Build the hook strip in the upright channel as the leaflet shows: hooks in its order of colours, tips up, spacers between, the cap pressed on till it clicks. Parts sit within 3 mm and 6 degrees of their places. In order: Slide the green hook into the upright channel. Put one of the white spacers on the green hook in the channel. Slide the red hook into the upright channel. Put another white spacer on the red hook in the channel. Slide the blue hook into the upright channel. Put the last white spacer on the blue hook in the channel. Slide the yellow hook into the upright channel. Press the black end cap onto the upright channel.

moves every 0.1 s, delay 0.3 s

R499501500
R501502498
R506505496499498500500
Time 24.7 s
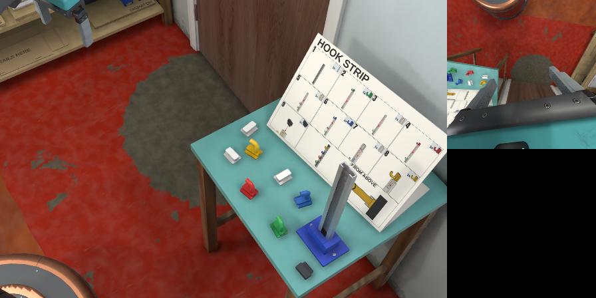C557 R412712460500600500417500556110

R516510491497496500500
R527517487495494500500
R540525481493491501500
R551532475492489502500
R559537471491487503500
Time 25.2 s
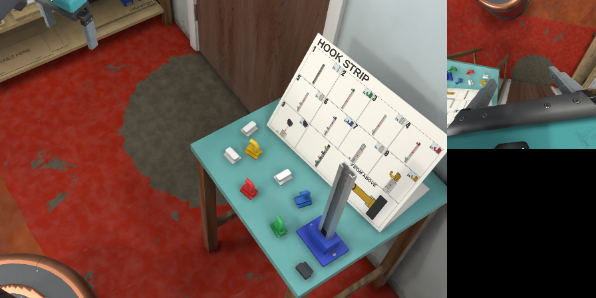C557 R416713459500600498416501554110

R563539468492486503500
R564540467493485503500
R564540466494484504500
R562540465495484504500
R562541465496484505460
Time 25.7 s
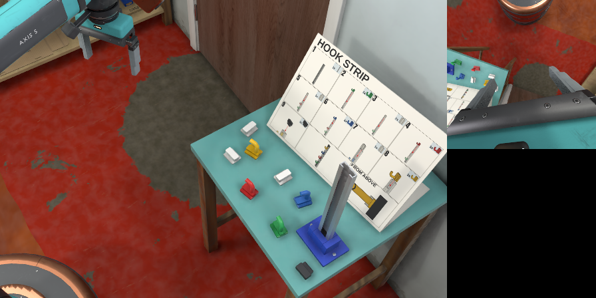C557 R438727448497599487408502539110

R561541464498484505460
R561541464499484505460
R561541463500484504460
R560542463501484504476
R560542462503484503500
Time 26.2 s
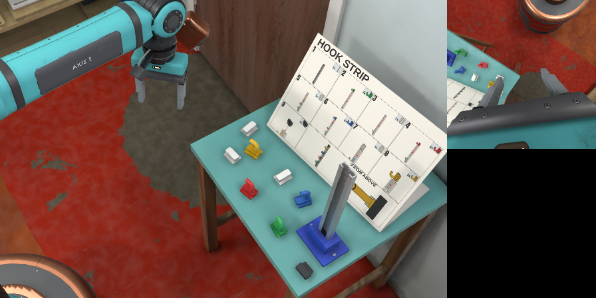C557 R464743434493598481402496518067

R559542462504484503500
R559542461505484502500
R559542461506484501500
R559542460507484500500
R559542460508484499500
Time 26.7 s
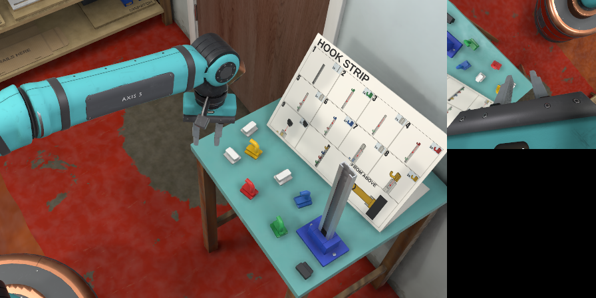C557 R486759420491598482400490497035

R558542460508484498500
R557542460508484496500
R553539463508486496500
R547534467507488495500
R537526474506491496500
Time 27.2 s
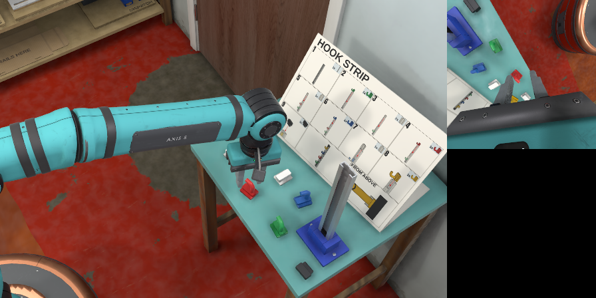C557 R513778402493599491405491472035

R525518481504493496500
R515510488
hold
R502502498
hold
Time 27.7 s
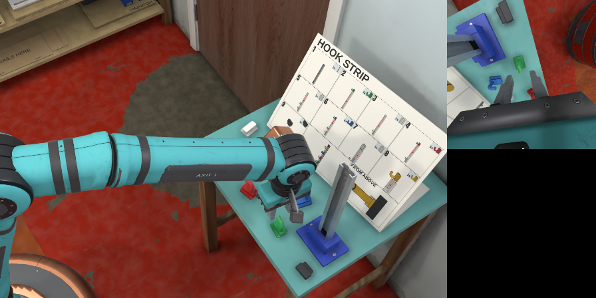C557 R530790391499600499410499457035

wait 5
R498500500
hold
hold
hold
R499505500
R499512500
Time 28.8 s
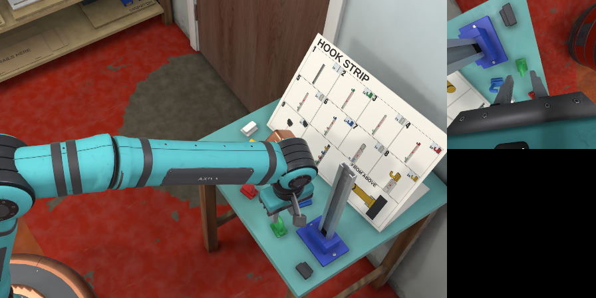C557 R531791390500600500410500456035

R499521500
R499527500
R499529500
R499528499
R499523499
R499519499
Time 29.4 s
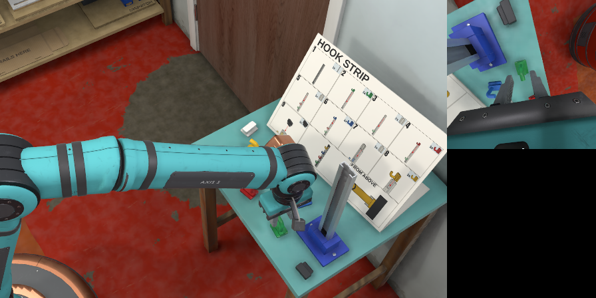C557 R531796390500600500410500456035

R499512500
hold
R499502500
R499500500500500499465
hold
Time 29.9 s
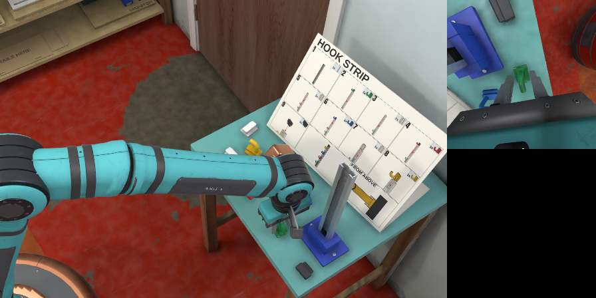C557 R531805390500600500410500456035

hold
R499500500
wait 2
R499494500
R499487500501500500500
R500473500506502498500
R501460500512506496500
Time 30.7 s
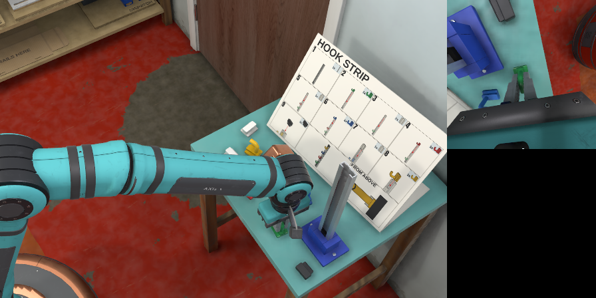C557 R531806390501600500410500456010

R502445499522511492500
R504435499529515489500
R506429498535519486500
R507427497537521485500
R509426495537522485500
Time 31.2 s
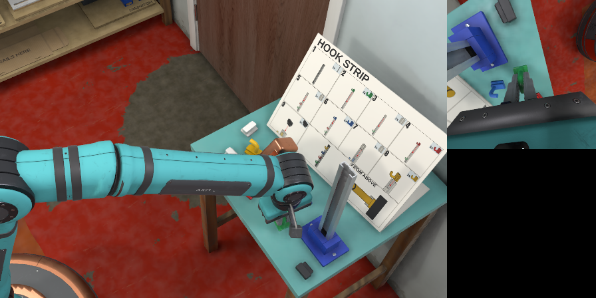C557 R531797390503600507409506460010

R509426493537523485500
R510426491537524486500
R510427489537524487500
R510429487537525488500
R511431485537525489500
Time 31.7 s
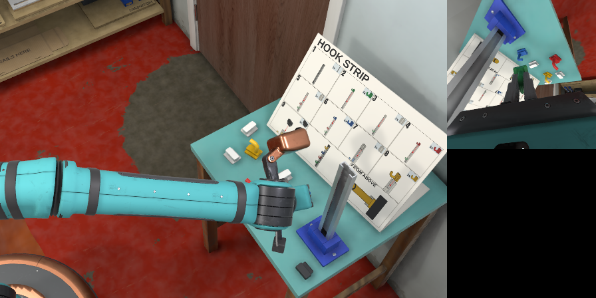C557 R534768389528583548406534496010

R512433484538525490500
R514436483539524492500
R517443485539523494500
R520450487538522495500
R524465491534519497500
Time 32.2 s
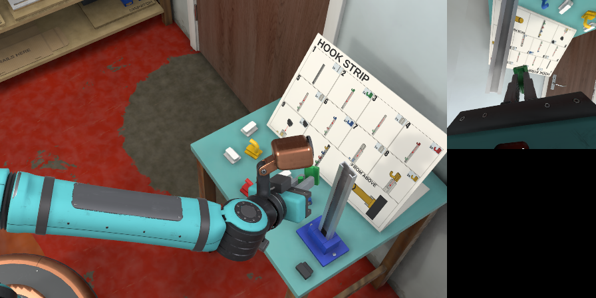C557 R539736384563540567422536551010

R525480496527515498500
R522495502518509499500
R516504505509505499500
R508506504
hold
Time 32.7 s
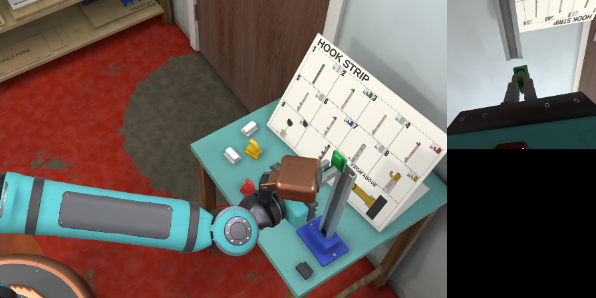C557 R548717379582504557443506582010

hold
hold
hold
hold
hold
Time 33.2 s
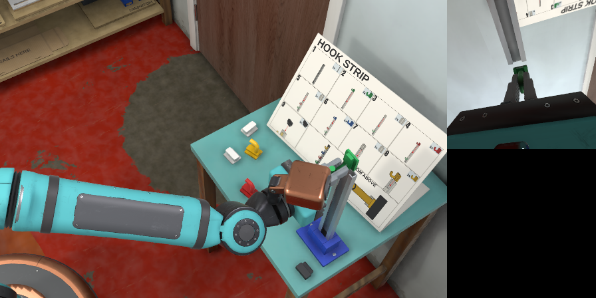C557 R552718381585499553447500585010

R499501500
R499503499
R500505499
R499507498
R499507499
R499507499
R499507499
R499506499
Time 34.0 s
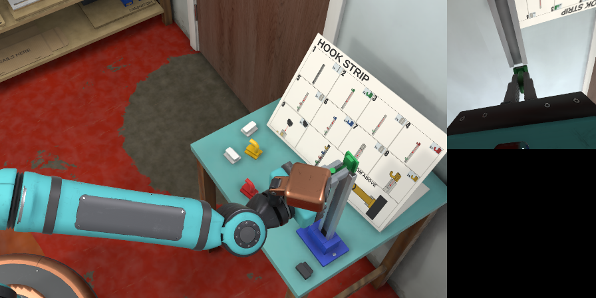C557 R553720380585499553447500585010

hold
R498502500
hold
hold
hold
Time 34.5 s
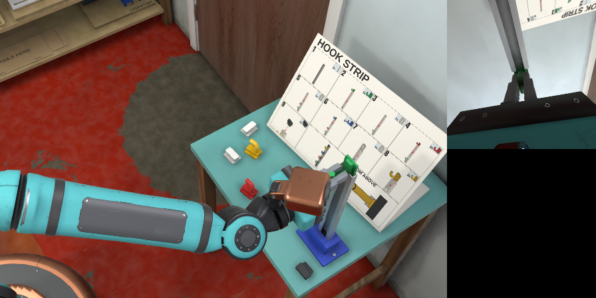C557 R553722380585499553447500585010

R499505500
R499512500
R499526500
R498539500
R499551499
R499559500
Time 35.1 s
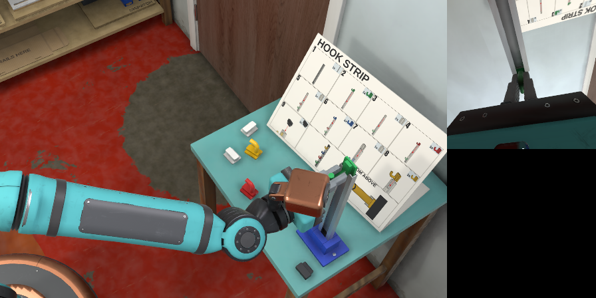C557 R553725380585499553447500585010

R499562499
R499564500
R499565500
R499564500
R499565500
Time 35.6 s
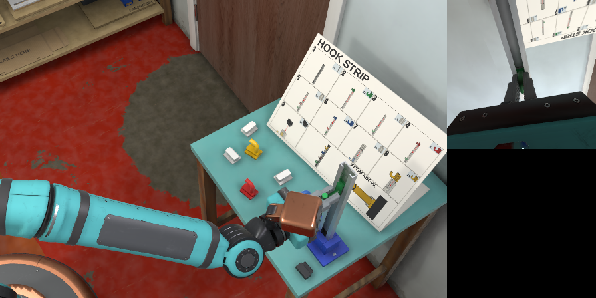C557 R553743380585498553447500585010

R499565500
R499564500
R499567500
R500556500
R499544500
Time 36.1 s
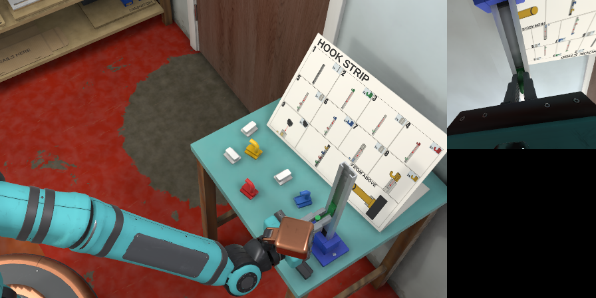C557 R553769380585498553447500585010

R499534500
R499521500500500500524
hold
R499504500
hold
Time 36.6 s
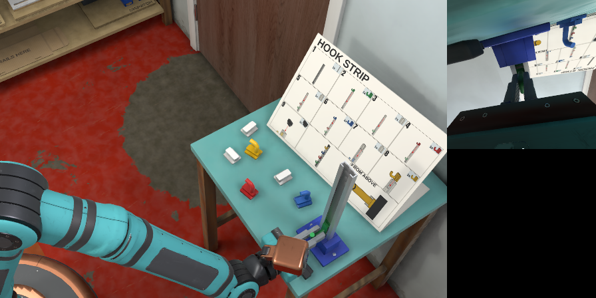C557 R553792380585499553447500585010

hold
hold
R494499497
R487499493
R475497485500499500500
R465496484499497501500
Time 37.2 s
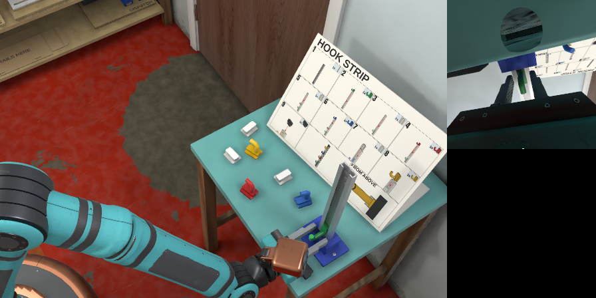C557 R553794380585499553447500585034

R457494504495486502500
R453494531490474504500
R454496554485464506500
R457497563481460507500
R459499564478460507500
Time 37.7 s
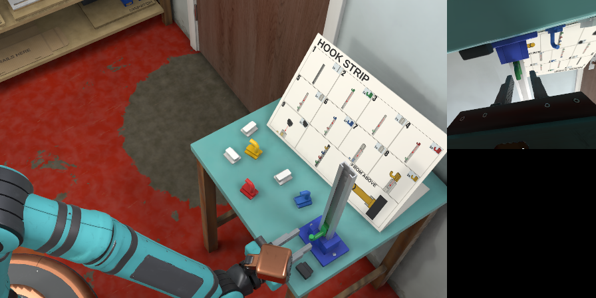C557 R541792378581501559441501581034

R461500562475461507507
R462501559473462506500
R463502555470464504500
R465502551468466502500
R467503547466467501500
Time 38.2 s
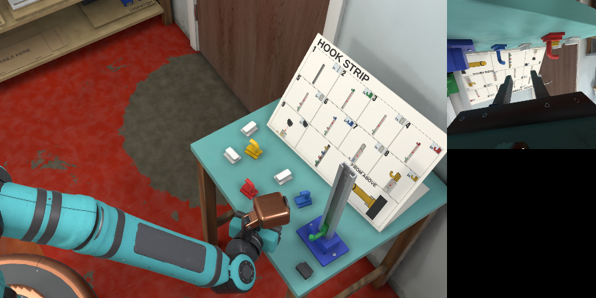C557 R524791403539529588408510537041

R471503544465469499500
R474504541464471497500
R476504538463473494500
R479503536463475492500
R482502534462477490500
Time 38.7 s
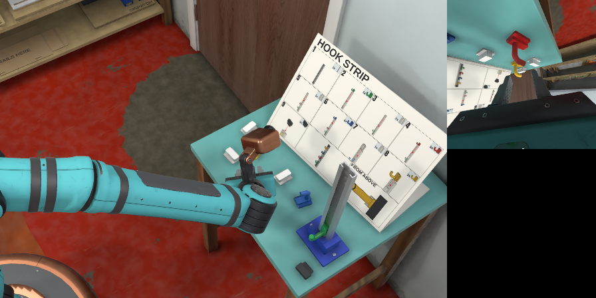C557 R511793423498568573402513486041

R486500532463479488500
R489499528466482488500
R492497523472485488500
R494497517479489491500
R496498512486493493500
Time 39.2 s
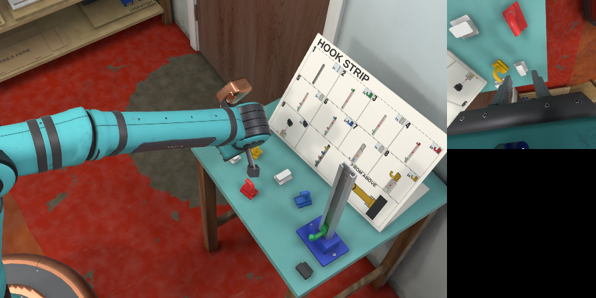C557 R503794438491596526415506448041

hold
hold
hold
hold
R499500500500500500500
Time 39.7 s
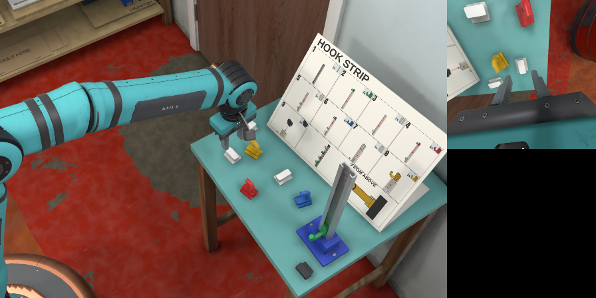C557 R502793444500600501422500437041

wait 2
R498504500
R498510500
R499520500
R499528500
R500532500
R499531500
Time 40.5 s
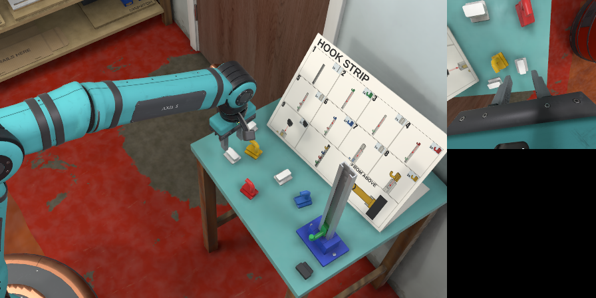C557 R502795444500600500422500437041

R499525500
R499518499
R499509500
hold
hold
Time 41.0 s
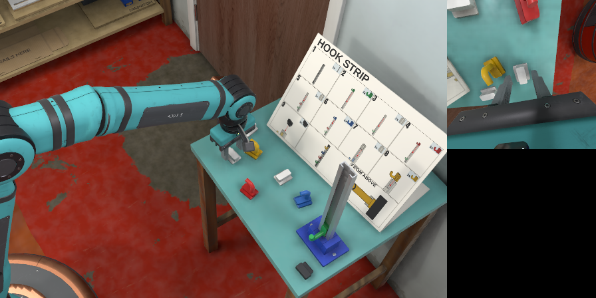C557 R502807444500600500422500437041

R499501499500500500460
hold
hold
R499500500
hold
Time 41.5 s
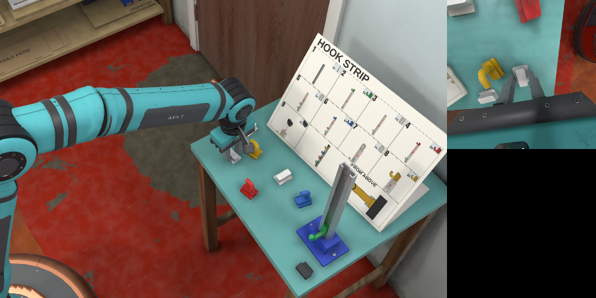C557 R502808444500600500422500437018

hold
R499495500
R499488499
R502475497504503500500
R506463493509506500500
R514450487518511500500
R520442481526516499500
R526436474532520498500
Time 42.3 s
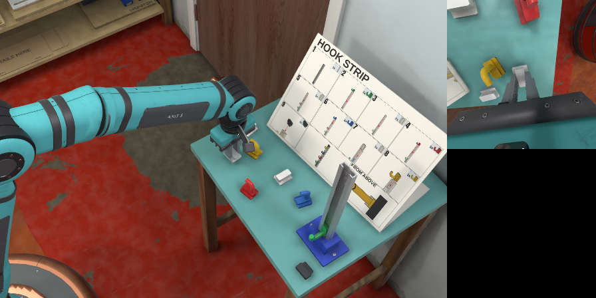C557 R502805444500600501422500437016

R528433471535522497500
R531432469536523496500
R532432467536524495500
R533432464535525494500
R533433462535525494500
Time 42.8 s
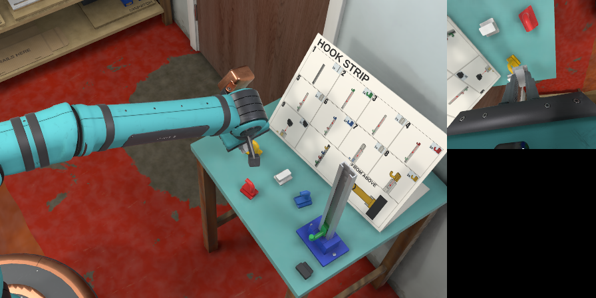C557 R510782436505594535411519460016

R533433460534526494500
R533434457534526494500
R533435454534527494500
R533436451534527494500
R534439448534528494500
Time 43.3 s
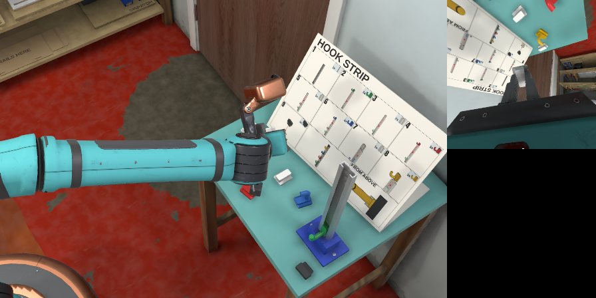C557 R524754422529565570406534507016

R535442445534529495500
R536449441534529496500
R537457440532529497500
R536471447527525498500
R533486458520521499500
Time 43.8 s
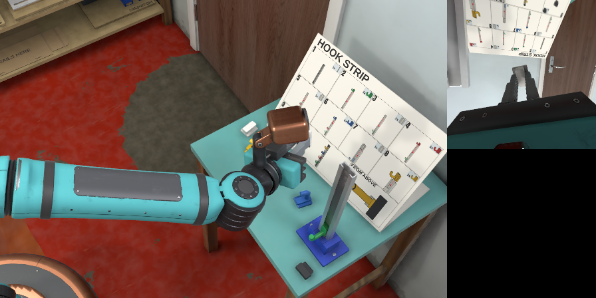C557 R538728401561526575421525556016

R525500477512514500500
R517507492
R508508501
hold
hold
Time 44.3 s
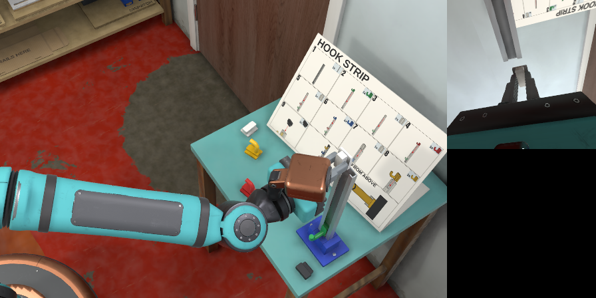C557 R552716381583500555445502583016

hold
R499500500
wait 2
R499501500
R499503500
R499505500
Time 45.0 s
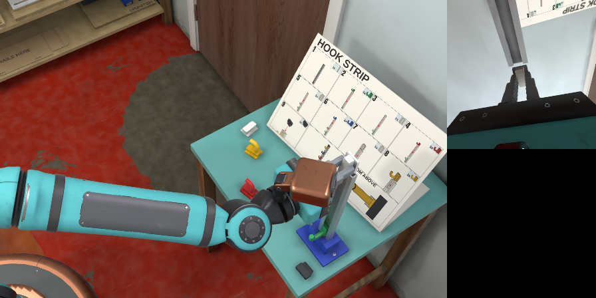C557 R555718381585499553447500585016

R498506500
R498506500
R498507500
hold
R499503500501500500500
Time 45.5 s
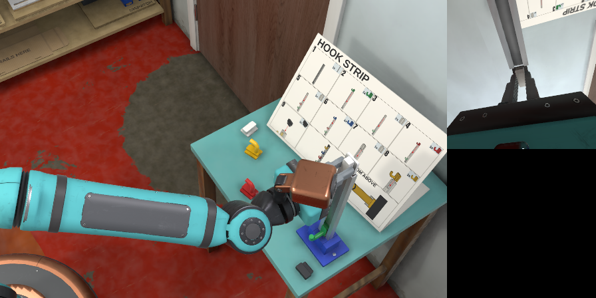C557 R555720382585499553447500585016

hold
hold
hold
R498506499
R498513499
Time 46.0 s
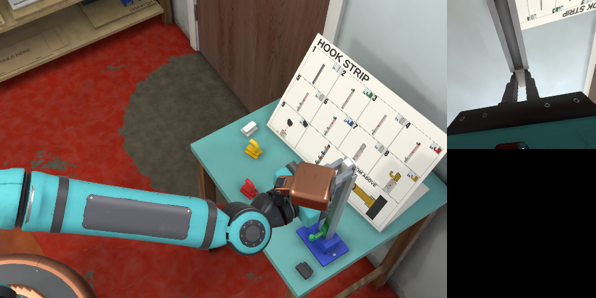C557 R555721382585499553447500585016

R499527499
R499539500
R499552500
R499559500
R498563500
R499564500
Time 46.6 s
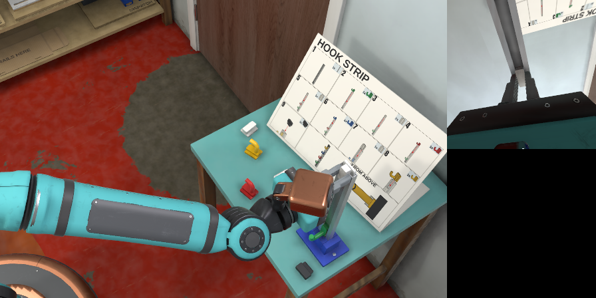C557 R555726381585499553447499585016

R498564500
R499565500
R499564500
R499562500
R499555500
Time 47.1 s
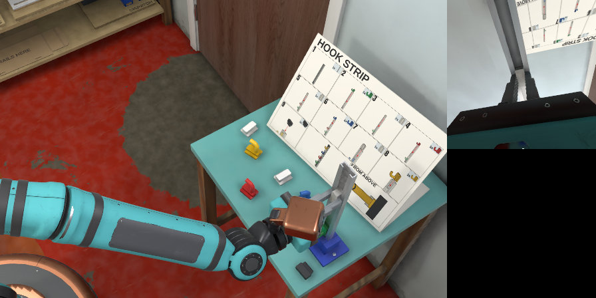C557 R555753381585499553447499585016

R499544500
R499531499
R499521499500500500518
hold
hold
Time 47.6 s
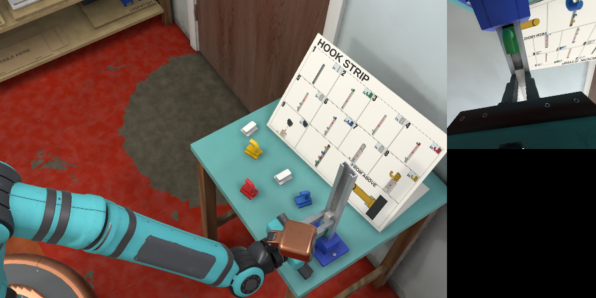C557 R555777382585499553447500585016

hold
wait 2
R493499497
R487498495499499500500
R477497498495494500500
R470498506490487501500
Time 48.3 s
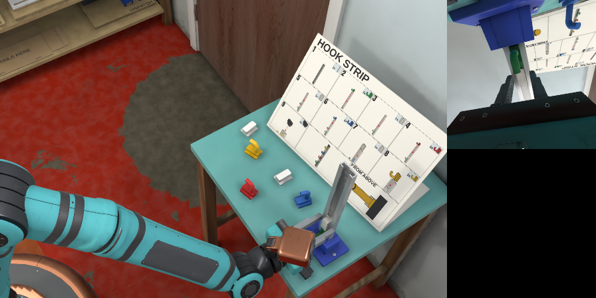C557 R555783381585499553447500585034

R466501521483478502500
R465504534477470503500
R466507542471466503500
R467510543468465502500
R468511540466465501500
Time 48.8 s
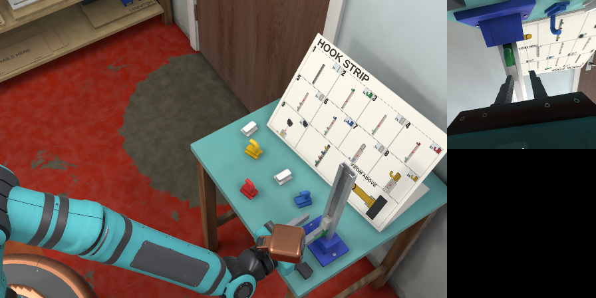C557 R546782383578505562438506578034

R468512536466465500500
R469511532465466500500
R470511529464467499500
R472510525464468499500
R473509522463469498500
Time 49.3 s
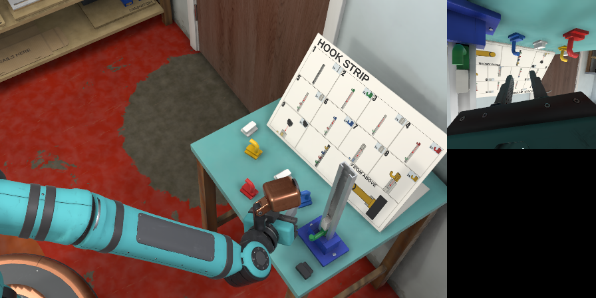C557 R533786400542539582410529532034

R474508519462470498500
R476506517461471498500
R478504515460473498500
R481502513460475497500
R484500510463479497500
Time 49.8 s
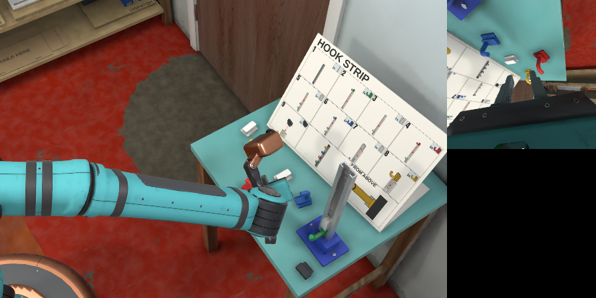C557 R523790410512574566408533479034

R488499508468483497500
R491499506476488498500
R494499504483492498500
R496499502
hold
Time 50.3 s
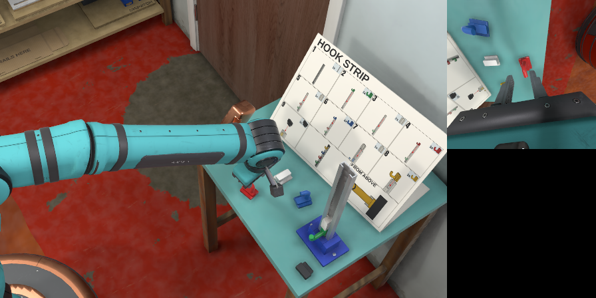C557 R515791415499599515426509433034

hold
hold
hold
hold
hold
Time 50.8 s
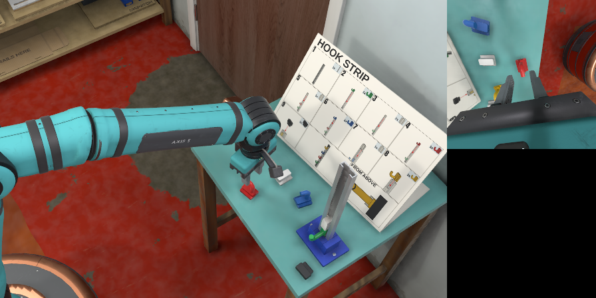C557 R513791416500600500431500428034

R499505500
R499512500
R499521500
R499527500
R499529500500501500500
R499528500
R499523500
R498519500
